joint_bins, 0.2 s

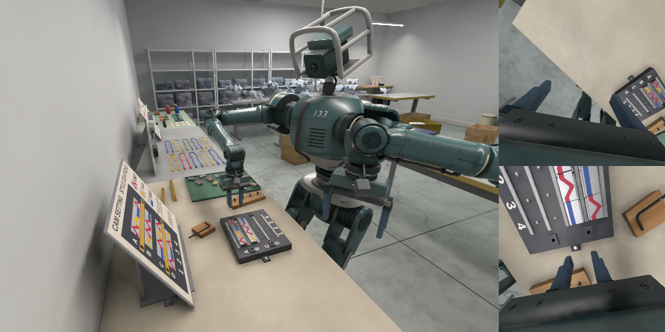R joints 84 38 -103 120 -103 78 4, 356 -115 68, 0 1 -100, 99 -17 0, 34. L joints 136 90 -121 133 -80 100 -113, 297 349 232, 0 0 -100, 39 -92 0, 110. Torso joints 420. Base. Camera 752 634 574, -49 -79 -38, -85 53 0

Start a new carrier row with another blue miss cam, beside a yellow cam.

129 169 123 148 122 124 106 79 128 128 128 128 128 128 128 255 128 128 128 128
